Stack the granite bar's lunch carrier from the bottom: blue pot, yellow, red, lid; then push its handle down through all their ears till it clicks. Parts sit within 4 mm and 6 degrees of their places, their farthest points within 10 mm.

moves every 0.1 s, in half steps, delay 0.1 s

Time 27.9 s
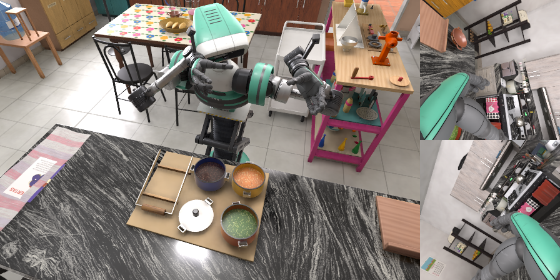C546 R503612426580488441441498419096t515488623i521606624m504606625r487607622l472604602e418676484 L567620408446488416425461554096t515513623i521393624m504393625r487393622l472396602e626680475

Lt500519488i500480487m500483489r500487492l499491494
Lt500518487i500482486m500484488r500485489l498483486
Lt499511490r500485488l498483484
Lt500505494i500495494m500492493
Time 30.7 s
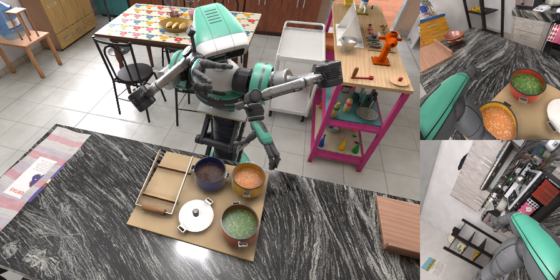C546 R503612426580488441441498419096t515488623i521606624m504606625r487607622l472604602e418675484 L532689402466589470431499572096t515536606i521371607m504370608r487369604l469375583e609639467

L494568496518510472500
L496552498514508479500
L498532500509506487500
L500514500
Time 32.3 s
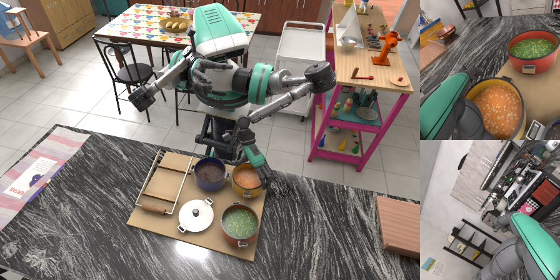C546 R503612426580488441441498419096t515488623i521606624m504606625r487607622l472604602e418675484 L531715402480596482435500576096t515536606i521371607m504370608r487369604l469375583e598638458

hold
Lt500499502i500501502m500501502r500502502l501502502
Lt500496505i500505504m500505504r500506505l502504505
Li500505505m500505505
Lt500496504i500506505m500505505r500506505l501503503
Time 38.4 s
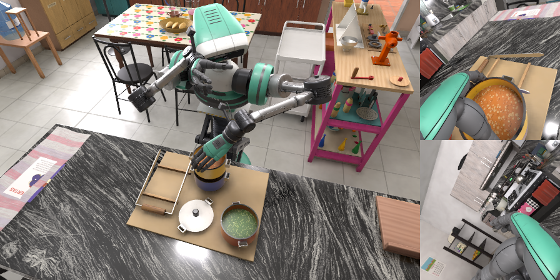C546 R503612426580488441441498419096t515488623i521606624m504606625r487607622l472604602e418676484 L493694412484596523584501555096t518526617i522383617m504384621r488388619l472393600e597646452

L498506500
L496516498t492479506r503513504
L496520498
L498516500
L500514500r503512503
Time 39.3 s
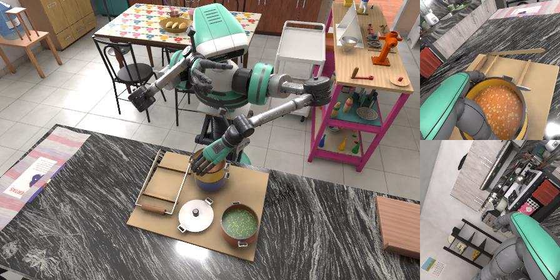C546 R503612426580488441441498419096t515488623i521606624m504606625r487607622l472604602e418676484 L493699411484596522584501555096t517525617i522383617m505384621r488387619l472393600e596647451

hold
L500502500t497489505i499513505m500510503r501507502
L500500500t499500500i500500501m500500501r500500501
Lt498500499i500499499m500499499r500499499l500499499
Lt499501499i500499499m500499498r500499499l500498499
Lt501502498i500500499m500499498r500499499l500497498
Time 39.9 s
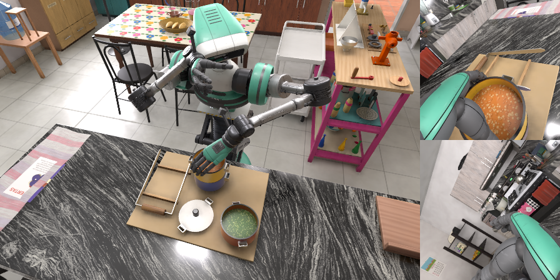C546 R503612426580488441441498419096t515488623i521606624m504606625r487607622l472604602e418676484 L493699411484596523584501555096t518527615i523380616m505381619r488385618l472391599e596647451

Lt497502498i500499498m500499498r500498499l500497498
Lt497506494i499493493m500491492r500487490l499490491
Lt496509489i498489490m500488489r500486487l498485485
Li499492493r500490490
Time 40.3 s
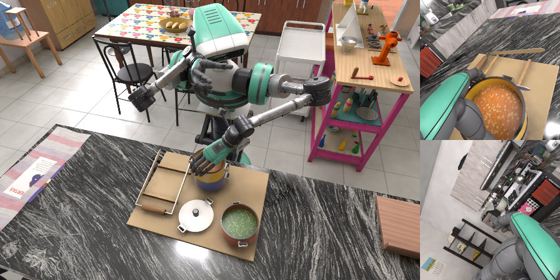C546 R503612426580488441441498419096t515488623i521606624m504606625r487607622l472604602e418676484 L493699411484596523584501555096t515535609i522373609m505373612r488374609l471381591e596647451

L500496502t500503497i499497498m499496497r500495495
L500480500t502500500e502502500
L502466496500496500500l499497496
L511468481500482500500t500499501m500501500
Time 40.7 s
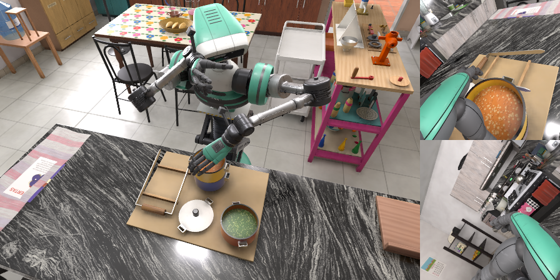C546 R503612426580488441441498419096t515488623i521606624m504606625r487607622l472604602e418675484 L493696411484596523583501555096t515537605i521370607m504369609r488369604l470378587e596647451

L517480466500470500500
L521492458500462500500
L522498454500460500500
L522500454498458500500
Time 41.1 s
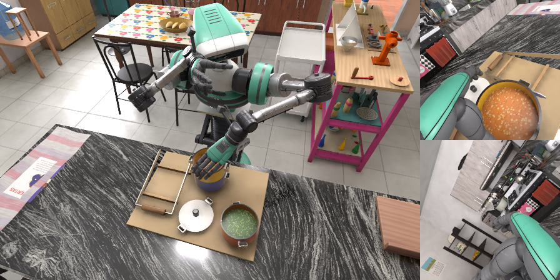C546 R503612426580488441441498419096t515488623i521606624m504606625r487607622l472604602e418676484 L496694403479596519568500573096t515536606i521370607m504370608r488369604l470377586e597644453

L522500454498458500500
L521500456500460500500
L522500454500460500500
L522500454500458500500
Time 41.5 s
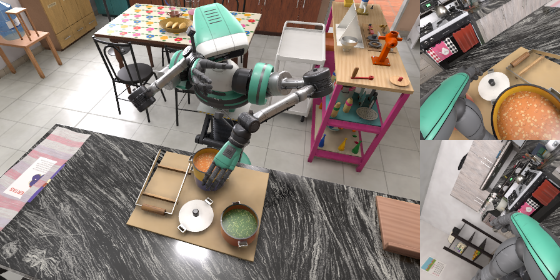C546 R503612426580488441441498419096t515488623i521606624m504606625r487607622l472604602e418676484 L500694394475596512545500589096t515536606i521370607m504370608r488369604l470377586e596639455

L522500454498458500500
L520500454498458498500e478480502
L520498454500458498500e476484498
L521500456500458500500e479496490
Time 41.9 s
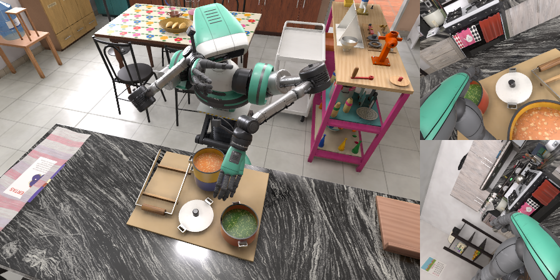C546 R503612426580488441441498419096t515488623i521606624m504606625r487607622l472604602e418676484 L505694384473596504517501599096t515536606i521370607m504370608r488369604l470377586e591635455

L520500454500460500500e481502487
L521502456498460500500e482510481
L521502456500460500500e480516478
L521500456500458500500e480516478
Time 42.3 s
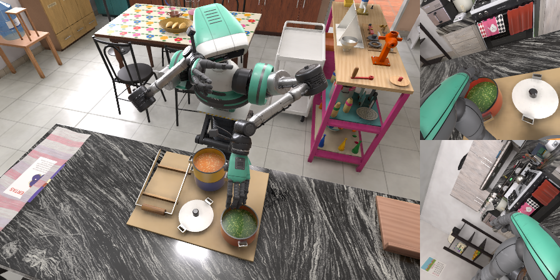C546 R503612426580488441441498419096t515488623i521606624m504606625r487607622l472604602e418675484 L509694374472596496489501599096t515536606i521370607m504370608r488369604l470377586e588637452

L519502456500458500500e474518476
L519502456498458500500e472520474
L517504459500460500500e472526472
L519504458500460500500e468522475
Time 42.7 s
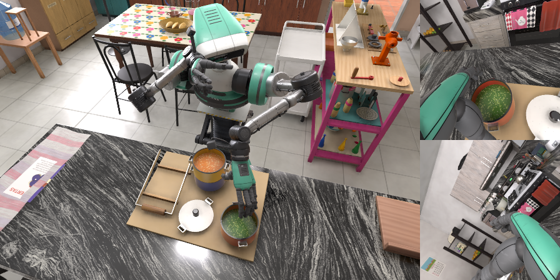C546 R503612426580488441441498419096t515488623i521606624m504606625r487607622l472604602e418676484 L513695365475596489461501592096t515536606i521370607m504370608r488369604l470377586e583641447

L517506461500460500500e464522475
L517508463498458498500e458518477
L515512465500458500500e454512482
L512516471500462500500e458522479
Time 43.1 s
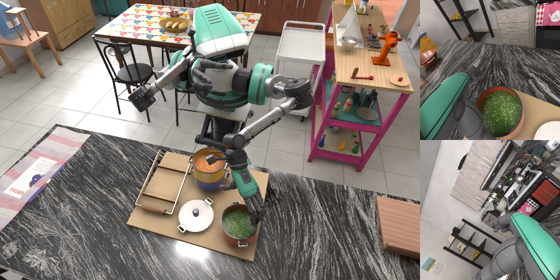C546 R503612426580488441441498419096t515488623i521606624m504606625r487607622l472604602e419676484 L516697357479596482436501577096t515536606i521370607m504370608r488369604l470377586e575645442

L508518477500464500500e468546473
L505522488500472498500e480556474
L504518494500480500500e489542483
L502510500e495526488
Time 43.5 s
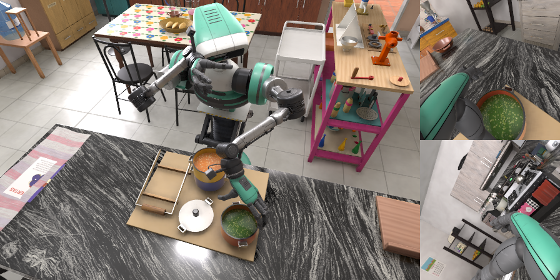C546 R503612426580488441441498419096t515488623i521606624m504606625r487607622l472604602e418675484 L518701354483596478422501563096t515536606i521370607m504370608r488369604l470377586e570653438

Le500510496
hold
hold
L500500500
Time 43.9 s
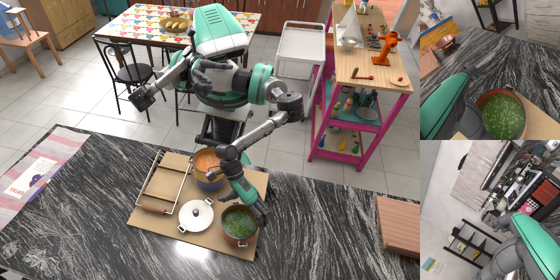C546 R503612426580488441441498419096t515488623i521606624m504606625r487607622l472604602e418676484 L518701354484596478421501562096t515536606i521370607m504370608r488369604l470377586e570655438

L500510500500498500500
L500528502
L498544502
L500554500
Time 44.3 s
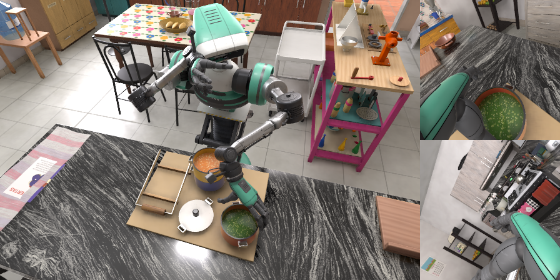C546 R503612426580488441441498419096t515488623i521606624m504606625r487607622l472604602e418676484 L518706354484596478421501561096t515536606i521370607m504370608r488369604l470377586e570656437

L500552500500500498500
L500546500e502522496
L500530500
hold
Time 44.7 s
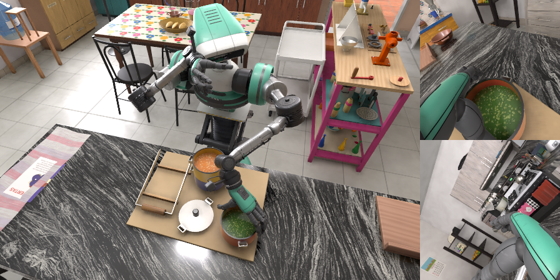C546 R503612426580488441441498419096t515488623i521606624m504606625r487607622l472604602e418676484 L518715354485596478421501561096t515536606i521370607m504370608r488369604l470377586e570660436

L500502502
L500498502
Lt500496505i500506505m500505505r500505505l502505506
hold
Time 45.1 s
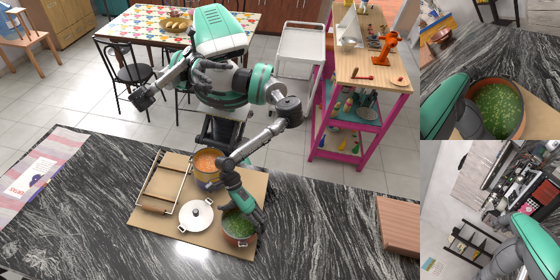C546 R503612426580488441441498419096t515488623i521606624m504606625r487607622l472604602e418676484 L518715354485596478421501561096t515535608i521371608m504371610r488370606l471379588e570660436

Lt500496504i500506504m500505504r500506505l501505505
Lt500498501i500505504m500506504r499506505l500505505
L500500500t500501498i500504504m500506504r499506504l500505505
Li500504504m500505504r500506504l500505504
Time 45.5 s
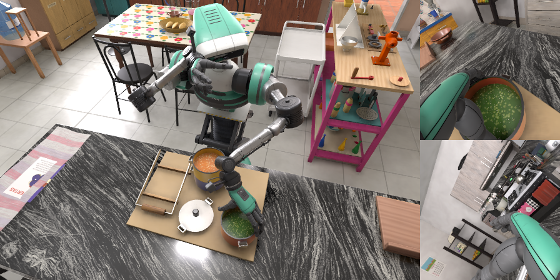C546 R503612426580488441441498419096t515488623i521606624m504606625r487607622l472604602e418676484 L518715354485596478421501561096t515533610i521378614m504379616r487378612l472387596e570660436

Li500499499m500505503r500506504l500505503
Lt500495503i500505502m500501500r500505504l500499499
Lt500484509i500512505m500504500
Lt500480511i500514506m500506501
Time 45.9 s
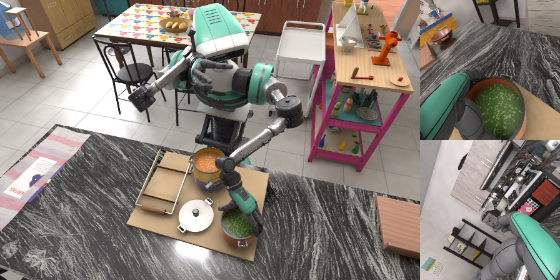C546 R503612426580488441441498419096t515488623i521606624m504606625r487607622l472604602e418676484 L518715354485596478421501561096t516530612i521380615m504381617r487384617l473392599e570660436

Lt499486507i499512505m500507502r500504501l499498498
Lt499485507i499517507m500511504r500508503l499500500
Lt499485506m500512504
Lt498485506i499518508r501506502
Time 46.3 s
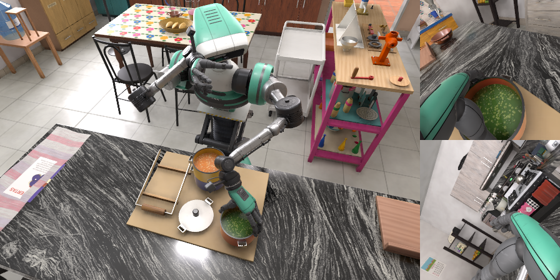C546 R503612427580488441441498419096t515488623i521606624m504606625r487607622l472604602e418676484 L518715354485596478421502561096t517525616i521381616m504382618r487386618l472393600e570660436

Lt496484505i499518507m501512503r501506502l500499499
L502502500500500502500t495484505i499520507
L502498500
L502494498t494484506i499521508m501514504r501507502
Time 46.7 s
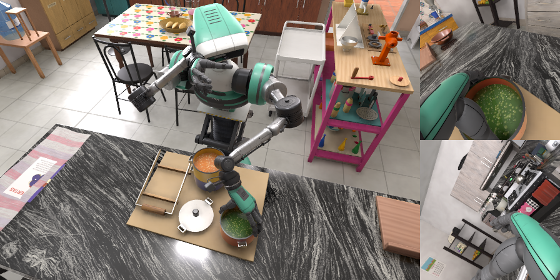C546 R503612426580488441441498419096t515488623i521606624m504606625r487607622l472604602e418676484 L518715354485596477421502561096t517523617i521381616m504382618r487386618l473393600e570660436

L502484498
L500474500502504502500t494482506i499522508r501508503l500499499
L500456502500512502500
L500442502500524500500
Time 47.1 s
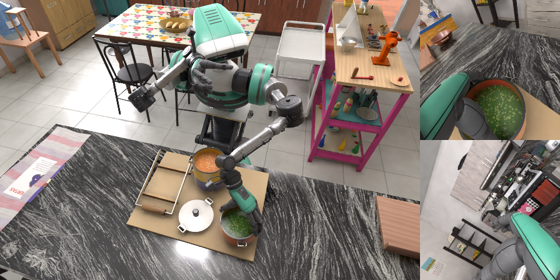C546 R503612426580488441441499419096t515488623i521606624m504606625r487607622l472604602e419676484 L518711354484596478423501564096t514525617i522384618m504384620r487387618l473394601e571658437

L502430502500532500500t497476507i498524508m501518505r502508503l499502501
L502426502500538500500t498473507i498525507r502509503e535484511
L502426502500540500500
L502428502500540500500t497474507i498524507r502509503l499499499
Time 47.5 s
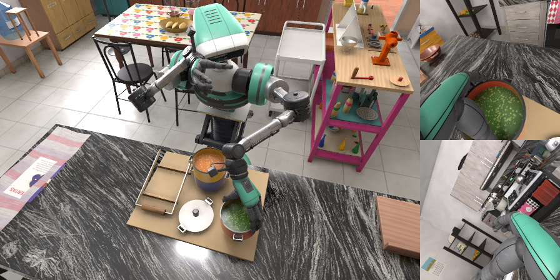C546 R503612426580488441441498419096t515488623i521606624m504606625r487607622l472604602e418676484 L518698354479596483441501580096t516525617i522385619m504385622r487389619l473397603e578654439

L499434508498540500500
L495440514498538500500
L492450523500538500500t495474507r502511503
L490454527500540502500
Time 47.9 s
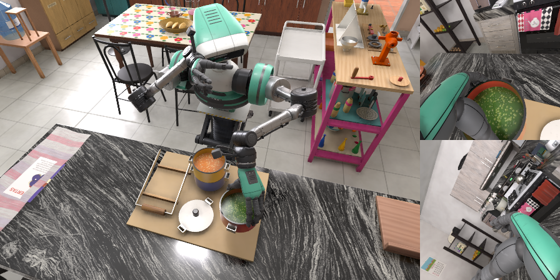C546 R503612426580488441441498419096t515488623i521606624m504606625r487607622l472604602e418676484 L517687356475596489464502593096t516525617i522385619m504385622r487389620l473397603e584652442

L487464533500540500500e529504510
L487468537500540500500i497523506l500499500
L481476542500540500500
L480478546500540500500e525494516
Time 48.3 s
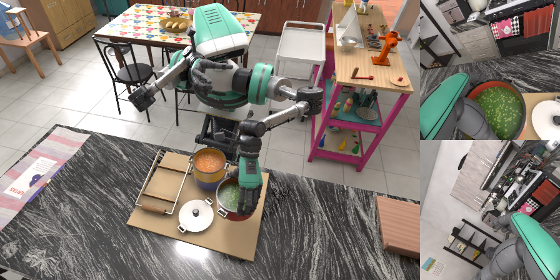C546 R503612426580488441441498419096t515488623i521606624m504606625r487607622l472604602e418675484 L514681363473596496492502600096t515525617i522385619m504385622r487389620l473396603e590652444

L478482550500538500500e521492514
L478484554500538500500
L476488556500540500500
L475492558500540500500
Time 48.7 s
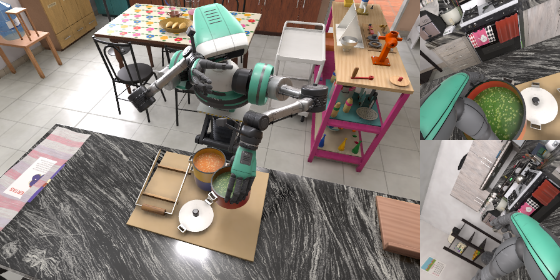C546 R503612426580488441441498419096t515488623i521606624m504606625r487607622l472604602e418676484 L509679374473596504519502598096t515525617i522385619m504385622r487389620l473396602e594652447

L473494560500540502500r503512503
L473496560500540502500
L473496562500540500500
L473498562500540500500
